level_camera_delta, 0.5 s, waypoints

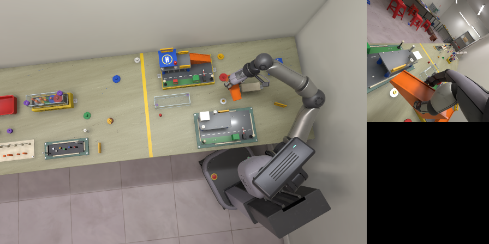R 235 1123 362, 0 100 -1, -95 0 -31, 35, tips 13 13 105, 20 61 105, 5 61 105, -8 36 47. Base. Camera 1319, 0 99 16, 100 0 0

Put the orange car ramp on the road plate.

R524510448500430500485t501517497i499492498m500492497r500500500
